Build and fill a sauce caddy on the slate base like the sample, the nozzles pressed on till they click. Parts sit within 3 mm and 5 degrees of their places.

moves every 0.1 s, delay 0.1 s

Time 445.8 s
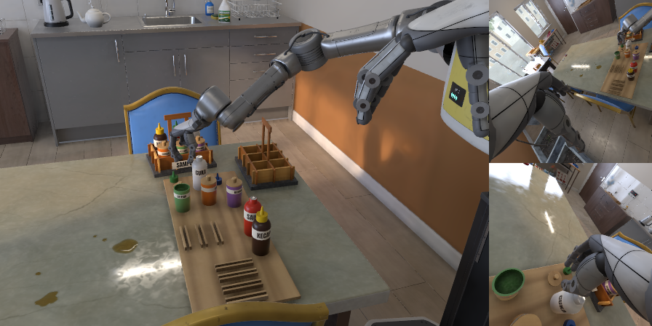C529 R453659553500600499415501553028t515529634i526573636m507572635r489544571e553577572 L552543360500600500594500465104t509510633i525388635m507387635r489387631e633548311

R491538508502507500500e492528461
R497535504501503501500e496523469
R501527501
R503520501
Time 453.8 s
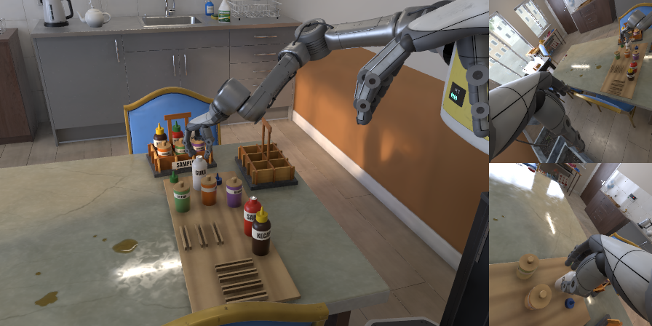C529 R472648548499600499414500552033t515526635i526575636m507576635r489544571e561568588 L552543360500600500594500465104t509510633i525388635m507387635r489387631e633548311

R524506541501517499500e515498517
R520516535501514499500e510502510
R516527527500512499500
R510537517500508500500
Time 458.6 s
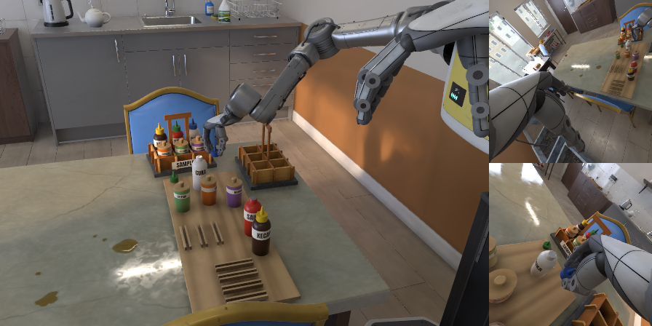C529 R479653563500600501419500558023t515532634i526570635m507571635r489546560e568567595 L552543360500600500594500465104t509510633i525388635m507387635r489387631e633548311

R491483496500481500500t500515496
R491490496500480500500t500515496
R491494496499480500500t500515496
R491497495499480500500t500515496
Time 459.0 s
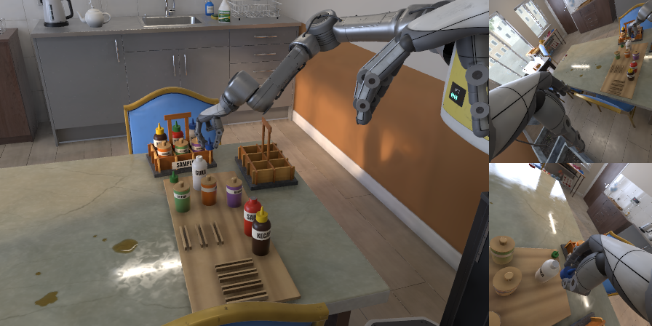C529 R474648561501600500404500530023t515532634i526570635m507571635r489546560e569563597 L552543360500600500594500465104t509510633i525388635m507387635r489387631e633548311

R492498495500480501500t500515496
R492499495500481501500t500515496e495493497
R492500496499481500500t500515496
R491499496499481500500t500515496
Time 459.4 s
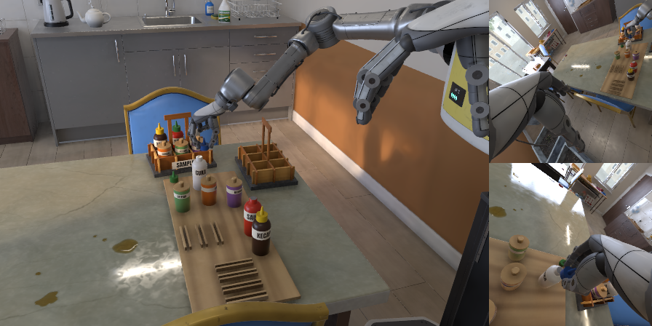C529 R470648559500600500400500501023t515532634i526570635m507571635r489546560e568560596 L552543360500600500594500465104t509510633i525388635m507387635r489387631e633548311

R492501497499484500500t500515496
R495503497500488501500t500515496
R497506498500491501500t500515496
R498509498500493500500t500515496
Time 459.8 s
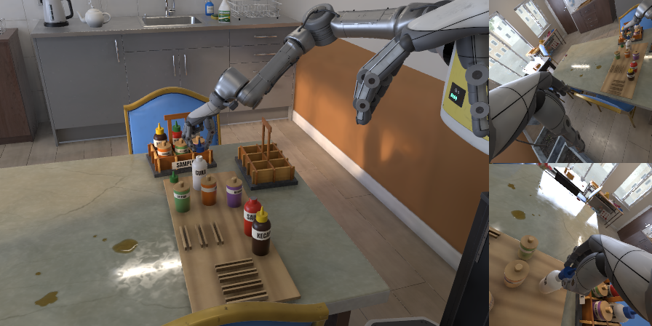C529 R468649558500600501401500485023t515532634i526570635m507571635r489546560e566559595 L552543360500600500594500465104t509510633i525388635m507387635r489387631e633548311

R499508499t500515496
R501504500500499500500t500515496
Rt500515496
Rt500515496
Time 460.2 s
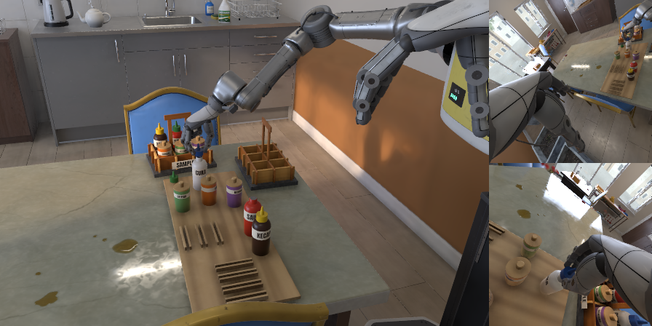C529 R467652558500600501402500482023t515532634i526570635m507571635r489546560e565560593 L552543360500600500594500465104t509510633i525388635m507387635r489387631e633548311

Rt500515496
Rt499515496
R501500500t500518494i498490497m499491497
R501501501499500501500t501529489i497485495m499486495
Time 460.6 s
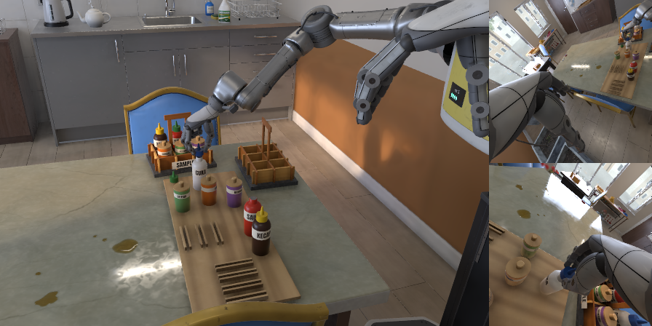C529 R467652558500600500402500482022t516532634i526570635m507571635r489546560e565560593 L552543360500600500594500465104t509510633i525388635m507387635r489387631e633548311

R502501501498500502500t502533486i497483494m499484493
R502502501498500502500t502533486i497482494
R501504501t502533486m500484493
R501505500t502532487
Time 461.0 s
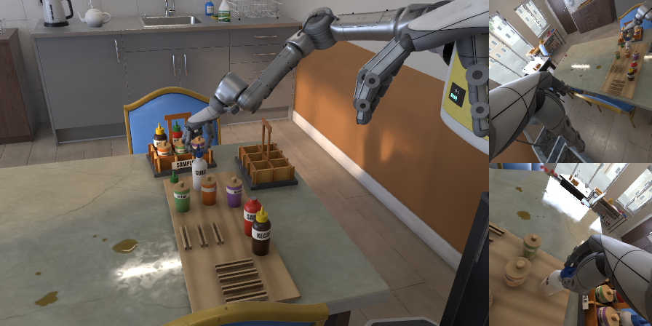C529 R467653558498600498402498482021t516533634i526570635m507570635r489546560e566562594 L552543360500600500594500465104t509510633i525388635m507387635r489387631e633548311

R501505500t502532486
R501504500t502532486
R501504500t502533486
R502505500t501532487
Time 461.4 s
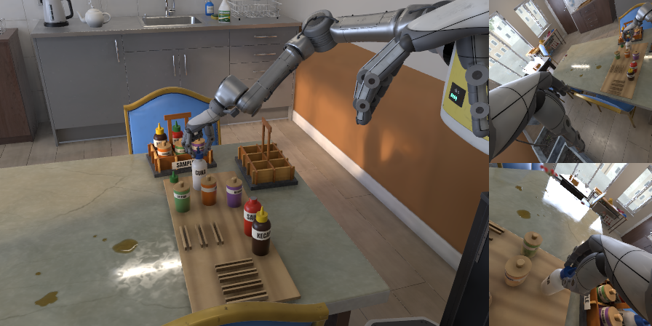C529 R467655558498600498402498482021t516533634i526570635m507570635r489546560e566564594 L552543360500600500594500465104t509510633i525388635m507387635r489387631e633548311

R502507500t501532487
R501508500t501532487
R501510501t501532487
R501511501t501533487
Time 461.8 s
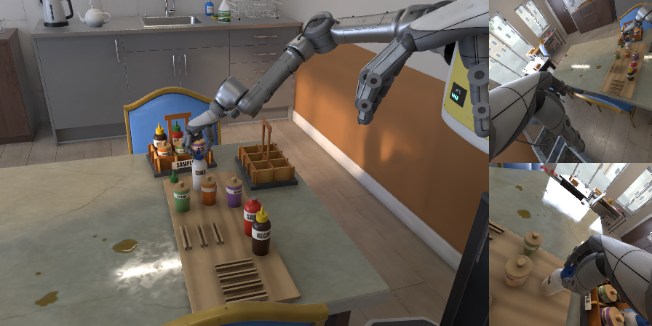C529 R467656558497600498402497482020t516533634i526569635m507570634r489546560e566565593 L553543359500600500594500465104t509510633i525388635m507387635r489387631e632548311

R501511501t501533487
R502513501t501533487m499485494
R502514501t504534486m499485494
Rt504534486
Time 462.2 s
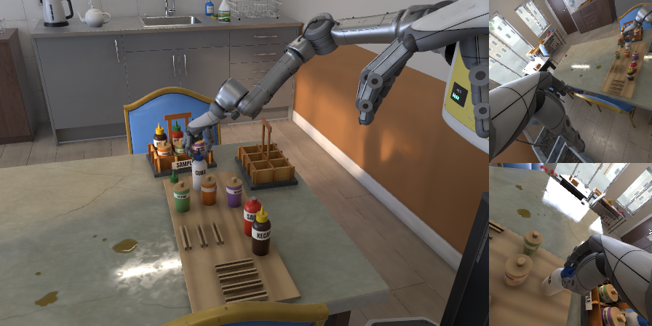C529 R467657558497600498402497482020t516533634i526569635m507569634r489546560e566566593 L553543359500600500594500465104t509510633i525388635m507387635r489387631e632548312

Rt504534486
Rt504534486
Rt504534486
R502511501t503526491i498487496m499489496
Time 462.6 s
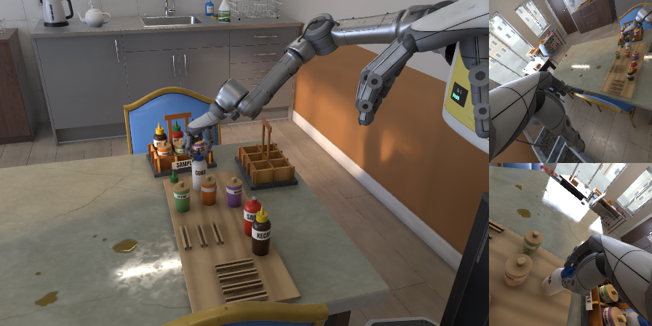C529 R467657558497600498402497482020t516533634i526569635m507569634r489546560e565566593 L553543359500600500594500465104t509510633i525388635m507387635r489387631e632548311

R501506501t501509498i499496499m500496499
R501500501500500500500t500499500i500501500m501500500
R501497500m501501500
R502495500500500499500i500501500m500501500
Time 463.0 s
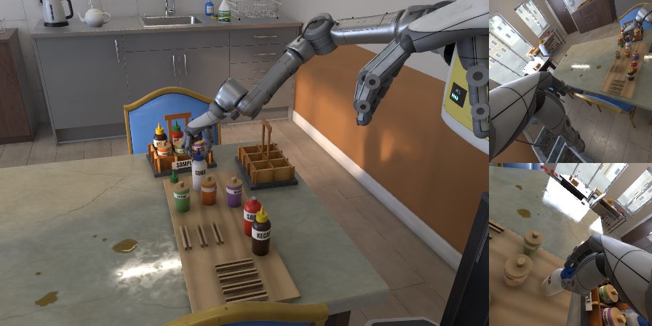C529 R467657557497600498402497482025t515530634i526570635m507571634r489546560e566566593 L552543360500600500594500465104t509510633i525388635m507387635r489387631e632548311

R502492501t500501500i500501500m500501500
R502489501501500499500t500500499i500501500m500501500
R502489500501500498500i500501500
R502490499501500498500
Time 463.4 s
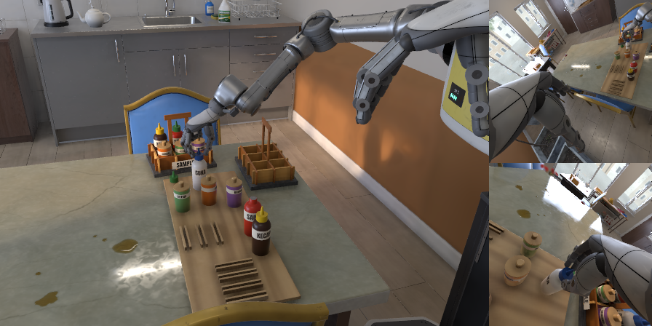C529 R467653558499600499402499482026t515530633i526572635m507572634r489546560e565562594 L552543360500600500594500465104t509510633i525388635m507387635r489387631e633548311

R501494500t500499500r500499502
Rt500499501m500500501r500499505
Rr500497507
Rr500498507
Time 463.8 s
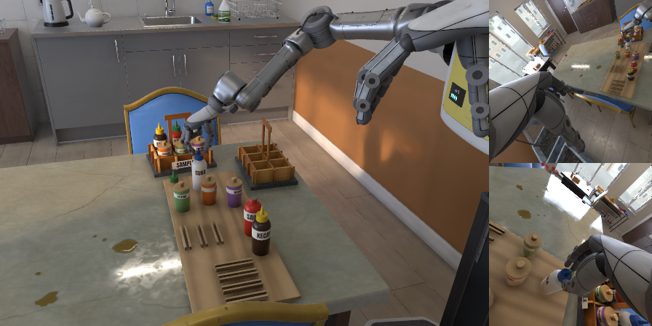C529 R467652558500600500402500482027t515529634i526572635m507572635r489545565e565561594 L552543360500600500594500465104t509510633i525388635m507387635r489387631e633548311

Rt500501500i500498500r500499506
Rt501504500i500495500m500496500
Rt501505500
Ri500495500m500495500
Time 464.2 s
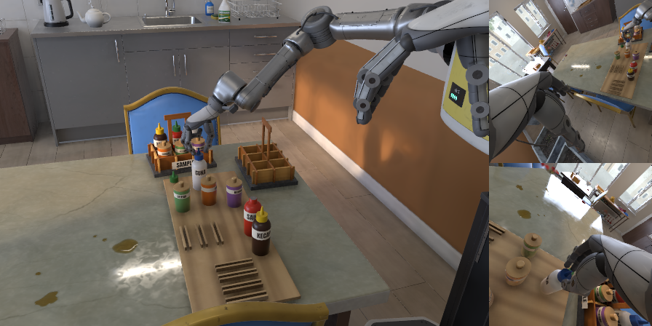C529 R467652558500600500402500482021t515532634i526568635m507569635r489544571e565561594 L552543360500600500594500465104t509510633i525388635m507387635r489387631e633548311

Rt501504500i500495500m500495500
Rt501504500i500495500
Ri500495500m500495500
Rt501504500m500496500
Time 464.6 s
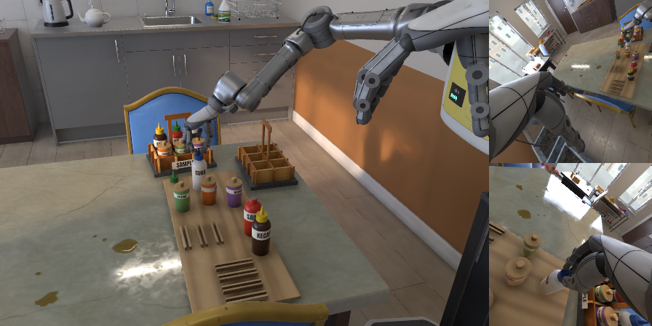C529 R467652558500600500402500482010t516537634i526562636m507564635r489544571e565561594 L552543360500600500594500465104t509510633i525388635m507387635r489387631e633548311

hold
Rt500503499i499498499
Rt500499500i499500500
R502502500t499500500i500499500
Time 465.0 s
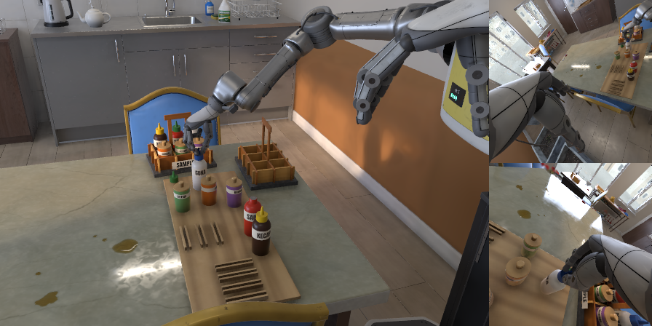C529 R467652558500600500402500482005t517540634i525560635m507561635r489544571e565561594 L552543360500600500594500465104t509510633i525388635m507387635r489387631e633548311

R502505500t500505499i500498499m499497499r500500499
R502507500t501510497i499495498m499495498r500500497
R502510501t501511496i499495498m499495498e497504495
R502513501t501510497r500500497
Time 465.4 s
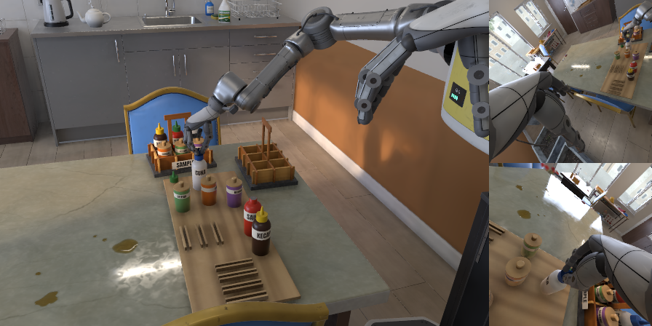C529 R467653557499600500402499482000t517542633i525558634m506558634r489544568e565561593 L553543359500600500594500465104t509510633i525388635m507387635r489387631e632548311

R502515501t500510497r500500497
R502515501t500509497r500500497
Rt501510497r500500497
R502511502t501510497r500501497
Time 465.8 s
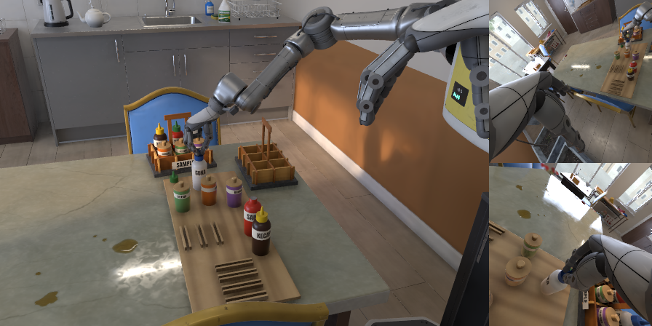C529 R467653557499600500402499482000t517541633i525557634m506558633r489544565e564562592 L553543359500600500594500465104t509510633i525388635m507387635r489387631e632548312

R502507502t501510497r500501497
R502503501t501510497r500501497
R502500501t501510497r500501498
R502498501t500509497i499496499r500501498
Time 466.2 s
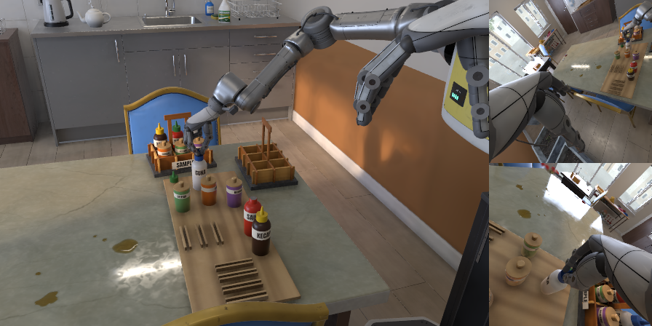C529 R467653558500600500402500482000t517542633i525558634m506558634r489545561e564561593 L552543360500600500594500465104t509510633i525388635m507387635r489387631e632548311

R502498501t500509497m500496498r500502499
R502498500t500508498
Rt500509497i499495498
Rt500508497m500495498
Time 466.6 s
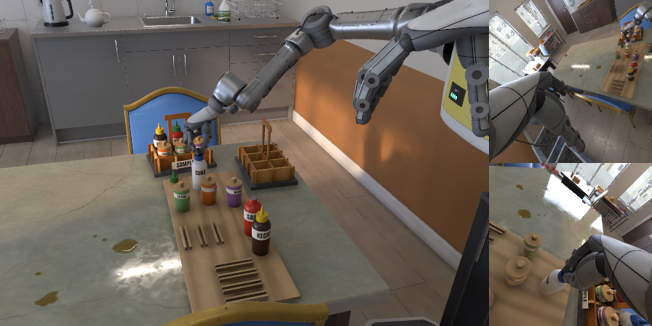C529 R467653558500600500402500482000t517543633i525558635m506557634r489547560e565560593 L552543360500600500594500465104t509510633i525388635m507387635r489387631e633548311

Rt500507498i499496499m500498500
Rt500505498i499497499
R501502501t500504499m501500500
R501505500t500502499i500498499r500499501
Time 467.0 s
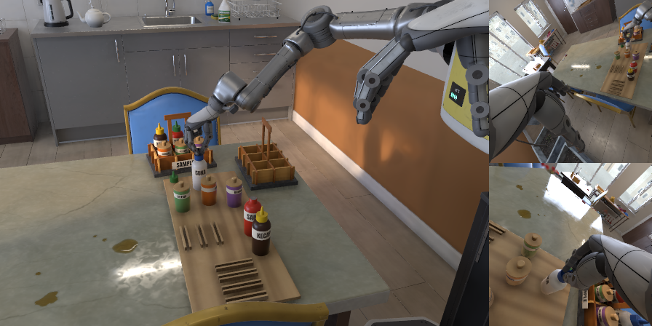C529 R467653558500600500402500482000t517542633i525558635m506557634r489547560e565561593 L552543360500600500594500465104t509510633i525388635m507387635r489387631e633548311

R502509500t500501500i500499500m500501501r500499502
R502513500m500502501r500498503
R502516500t500502500m500501501r500499503
R502519501
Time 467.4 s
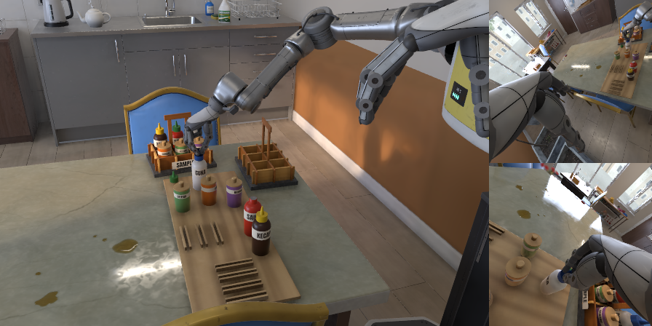C529 R467653557499600500402499482000t517541634i525557635m506556633r489545564e564562593 L553543359500600500594500465104t509510633i525388635m507387635r489387631e632548311

R502520501t500501500m500502501r500500502
Ri500501500r500499502
R502512501t500501500m501503501r500499502
R502507501r500499502
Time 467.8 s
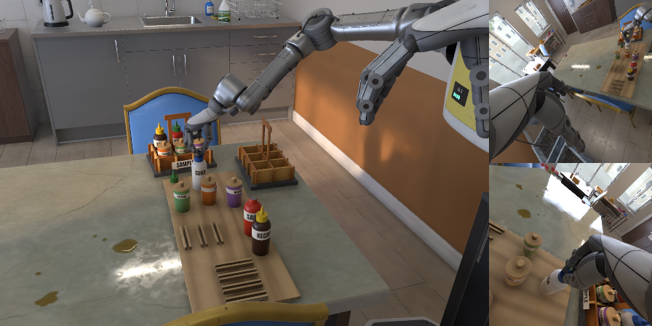C529 R467654557500600500402500482000t517541634i525557634m506557633r489544566e564562592 L553543359500600500594500465104t509510633i525388635m507387635r489387631e632548312

R502502501
R502498501t500502499i500499500m500501501
R502496501r500501499
R502495500
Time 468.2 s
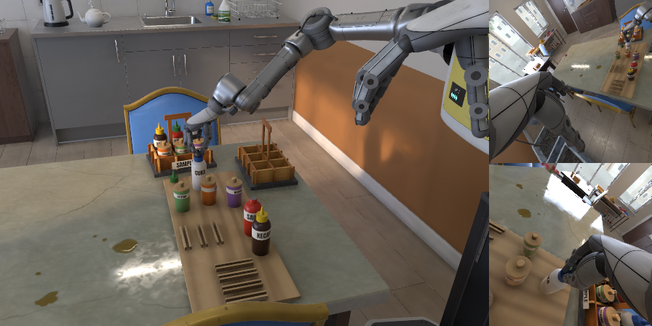C529 R467653558500600500402500482000t517542633i526558635m506558634r489544567e565561593 L552543360500600500594500465104t509510633i525388635m507387635r489387631e632548311

R502495500t500501500i499499500
R502496500t500502500i499498500
hold
hold
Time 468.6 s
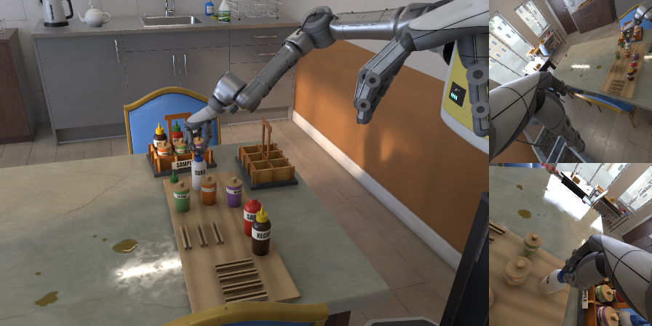C529 R467652558500600500402500482000t517542634i525558635m506558635r489545566e565561593 L552543360500600500594500465104t509510633i525388635m507387635r489387631e633548311

Rt500501500
R501498500t499495501i500505501m501506501r500499501
R501497500t497483501i501517501m501518501r500499503
R501495501t496476500i502524500m500525500r500499505
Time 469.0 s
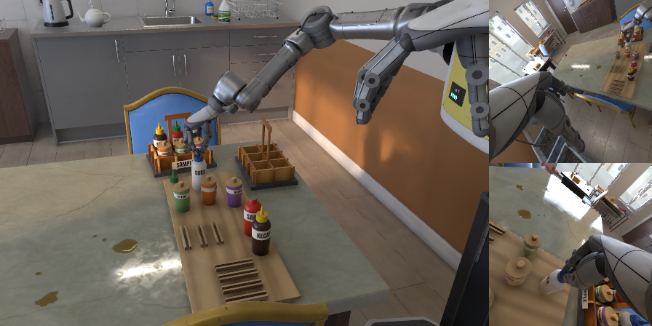C529 R467652558500600500402500482020t516532635i526568636m507570636r489544568e565560593 L552543360500600500594500465104t509510633i525388635m507387635r489387631e633548311

R502493500t497480499i500521499m500520500
R501489499t498489499
R500483494501499500500m500503500e495487497
R498480488503498501500
